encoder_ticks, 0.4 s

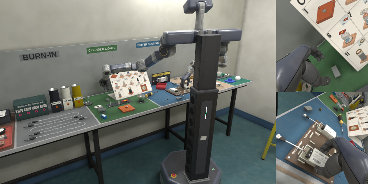R joints 34 57 -89 58 99 -73 -94, 476 -112 39, 0 0 -100, -35 94 0, 39, tips 15 19 124, 23 73 125, 7 72 125, -10 43 56, -22 42 51. L joints 41 60 71 54 -18 -80 -82, 381 677 115, 0 0 -100, -97 -24 0, 57, tips 15 -11 125, 24 -83 125, 6 -83 126, -10 -40 66, -22 -39 60. Torso joints 663. Base. Camera -1352 673 733, 92 -15 -36, -17 -98 -3
2433,2696,1039,2708,3177,1220,982,39,15,19,124,23,73,125,7,72,125,-10,43,56,-22,42,51,2513,2733,2854,2667,1839,1141,1118,57,15,-11,125,24,-83,125,6,-83,126,-10,-40,66,-22,-39,60,663,0,0,2048

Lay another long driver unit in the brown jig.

2430,2696,1040,2704,3177,1219,980,24,16,37,120,22,64,123,6,63,122,-11,42,56,-22,42,51,2513,2734,2854,2667,1839,1141,1118,64,15,6,124,18,-100,126,5,-51,98,-10,-40,65,-21,-39,60,663,0,0,2048
